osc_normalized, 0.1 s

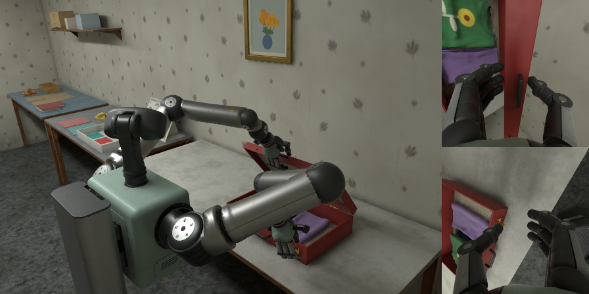R 501 -226 142, 44 -9 -89, -84 -39 -37, 43, tips 0 -31 145, 23 29 147, 0 29 147, -23 29 147. L 742 13 332, 67 -1 -74, 74 -3 67, 41, tips 0 30 145, 23 -28 147, 0 -28 146, -23 -29 146. Base. Camera -362 -874 949, 60 71 -36, 74 -66 -6

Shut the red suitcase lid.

[0.010, 0.018, -0.017, -0.046, -0.023, 0.075, 0.32, 0.000, 0.000, 0.000, 0.000, 0.000, 0.000, 0.000, 0.000, 0.000, 0.000, 0.000, 0.000, -0.047, 0.001, -0.035, 0.003, -0.013, -0.001, 0.35, 0.000, 0.000, 0.000, 0.000, 0.000, 0.000, 0.000, 0.000, 0.000, 0.000, 0.000, 0.000, 0.000, 0.000, 0.000]
